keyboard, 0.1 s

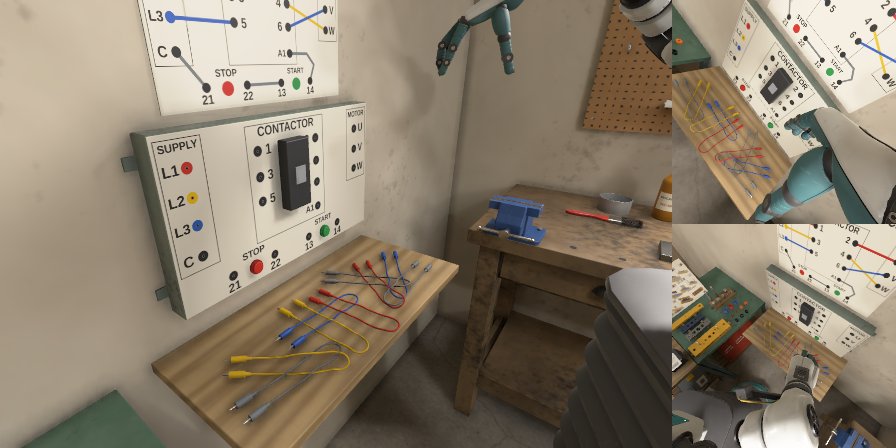R 260 12 735, 0 100 0, -97 0 26, 96, tips 15 -12 123, 21 106 124, 4 106 125, -13 107 122, -28 104 102. Base. Camera 549, -1 41 91, 100 2 0

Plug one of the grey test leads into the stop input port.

> a1
